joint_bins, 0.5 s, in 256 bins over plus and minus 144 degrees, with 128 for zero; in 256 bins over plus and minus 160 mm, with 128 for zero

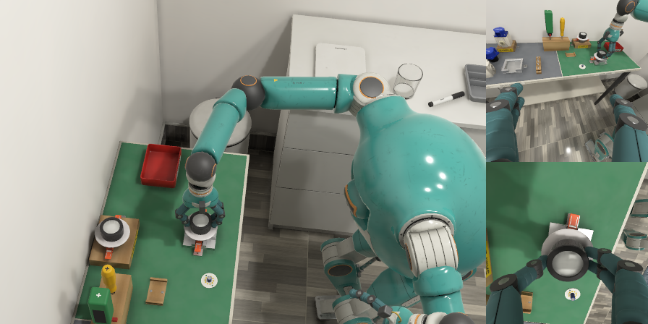R joints 111 38 -67 78 87 -95 -116, 563 -23 849, -1 1 -100, -100 -1 1, 52, tips 0 -35 145, 12 34 146, -12 35 147. L joints 12 55 87 139 -66 103 -82, 295 384 1034, 71 -40 -58, -46 -89 5, 126, tips 0 75 145, 12 -74 147, -12 -74 147. Torso joints 365. Base. Camera 673 905 2305, -14 -60 -79, -99 14 6

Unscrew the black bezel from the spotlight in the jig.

128 128 128 128 128 128 99 121 128 117 129 128 137 129 128 138 129 128 128 128 128 128 128 128 255 128 128 128 128 128 128 128 128 128 128 128 128 128
